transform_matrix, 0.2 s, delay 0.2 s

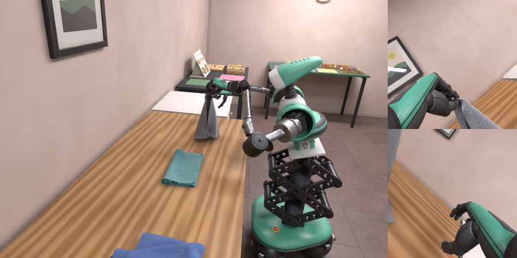R 563 -209 946, 49 13 -86, 83 22 51, 60, tips 15 9 124, 24 84 125, 6 84 125, -10 40 66, -21 39 60. L 563 112 1114, 68 -21 -70, -67 21 -71, 0, tips 15 -36 125, 24 -49 125, 2 -47 125, -10 -43 56, -22 -42 51. Base. Camera 340 1655 1540, 18 -90 -39, -98 -21 3
right matrix: -0.252 0.832 0.494 0.563 0.968 0.218 0.126 -0.209 -0.003 0.509 -0.861 0.946; gripper: 0.060; thumb: 0.015 0.009 0.124; index: 0.024 0.084 0.125; middle: 0.006 0.084 0.125; ring: -0.010 0.040 0.066; little: -0.021 0.039 0.060
left matrix: -0.301 -0.671 0.678 0.563 -0.954 0.212 -0.214 0.112 -0.001 -0.711 -0.703 1.114; gripper: 0.000; thumb: 0.015 -0.036 0.125; index: 0.024 -0.049 0.125; middle: 0.002 -0.047 0.125; ring: -0.010 -0.043 0.056; little: -0.022 -0.042 0.051
base: 0.000 0.000 0.000

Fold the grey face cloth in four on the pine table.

right matrix: -0.252 0.832 0.493 0.563 0.968 0.218 0.126 -0.209 -0.002 0.509 -0.861 0.946; middle: 0.006 0.085 0.125; ring: -0.010 0.040 0.065
left matrix: -0.330 -0.619 0.713 0.564 -0.944 0.216 -0.249 0.091 0.000 -0.755 -0.655 1.142; thumb: 0.018 -0.060 0.115; index: 0.021 -0.040 0.121; middle: 0.005 -0.039 0.120; ring: -0.010 -0.044 0.055
